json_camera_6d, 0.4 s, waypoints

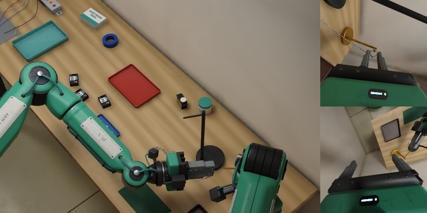R 203 236 1174, 4 61 79, -47 -69 55, 110. L 137 173 1482, 98 -7 16, 6 -74 -67, 23. Camera 1438, -4 -61 -79
{"right": {"position": [0.203, 0.236, 1.174], "rotation": [-0.883, 0.391, -0.259, -0.468, -0.690, 0.552], "gripper": 0.110}, "left": {"position": [0.137, 0.173, 1.482], "rotation": [-0.168, -0.669, 0.724, 0.056, -0.739, -0.671], "gripper": 0.023}}

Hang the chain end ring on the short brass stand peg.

{"right": {"position": [0.203, 0.236, 1.174], "rotation": [-0.883, 0.392, -0.258, -0.468, -0.690, 0.552], "gripper": 0.110}, "left": {"position": [0.162, 0.173, 1.480], "rotation": [-0.168, -0.669, 0.724, 0.056, -0.739, -0.671], "gripper": 0.021}}
